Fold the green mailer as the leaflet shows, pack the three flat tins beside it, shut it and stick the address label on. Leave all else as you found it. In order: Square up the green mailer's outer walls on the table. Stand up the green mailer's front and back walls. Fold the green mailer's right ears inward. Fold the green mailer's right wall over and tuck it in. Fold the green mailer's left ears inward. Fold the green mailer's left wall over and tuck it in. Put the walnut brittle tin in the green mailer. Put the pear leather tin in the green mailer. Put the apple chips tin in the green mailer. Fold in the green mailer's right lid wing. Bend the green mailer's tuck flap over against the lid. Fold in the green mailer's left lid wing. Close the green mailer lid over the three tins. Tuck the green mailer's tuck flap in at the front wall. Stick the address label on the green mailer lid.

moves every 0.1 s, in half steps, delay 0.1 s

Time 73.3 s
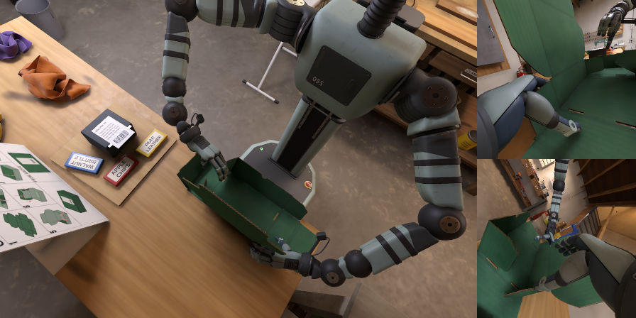C563 R497670326525584452572451451078t513494604i518584605m503585606r490585603e471603416 L540693275454567559589536528079t516507603i517420606m503411605r489410602e637634282

R442498573521544479500
R448500573525550479500
R455502568527552479500
R463504560529550479500 Lt489498500
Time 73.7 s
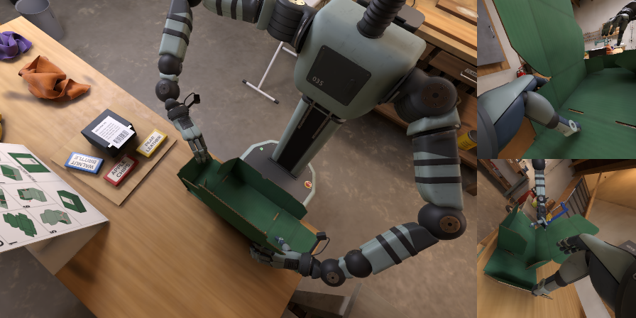C563 R483670343522588459541453422081t513489603i518589604m503589606r490590603e474604441 L540693275454567559589536528079t516506603i517420606m503411605r489410602e637634282

R473506551531548478500 Li501502501
R486510539533546478500
R496516530537544478500 Li501503501
R505524522537542476500
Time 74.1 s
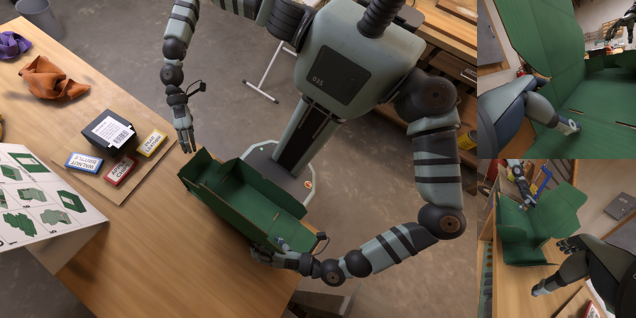C563 R480672352525592471508468406081t513489603i518589604m503589606r490590603e478605450 L540693275454567559589536528079t515506603i517420606m503411605r489410602e637634282

R511538515535536478500
R520552507531528480500 Li501502500
R520550499523518485500 Li501501500
R512528499512508493500
